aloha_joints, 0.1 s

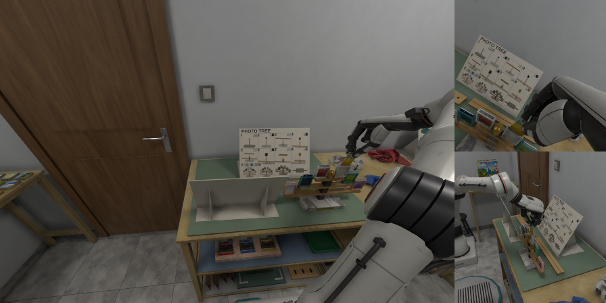R joints 59 22 60 8 102 -88, 501 -419 303, 6 18 -98, 100 2 6, 0, tips 21 58 176, 33 76 177, 8 75 178, -14 61 80, -31 59 72. Torso joints 387. Base. Camera 30 146 636, 84 -8 -53, -9 -100 0
[1.029, 0.384, 1.045, 0.135, 1.784, -1.528, 0.00, 0.021, 0.058, 0.176, 0.033, 0.076, 0.177, 0.008, 0.075, 0.178, -0.014, 0.061, 0.080, -0.031, 0.059, 0.072, 0.387, 0.000, 0.000, 0.000]

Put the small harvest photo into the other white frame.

[1.019, 0.354, 1.092, 0.140, 1.731, -1.527, 0.00, 0.022, 0.074, 0.170, 0.031, 0.068, 0.174, 0.008, 0.066, 0.174, -0.014, 0.062, 0.079, -0.031, 0.059, 0.072, 0.387, 0.000, 0.000, 0.000]
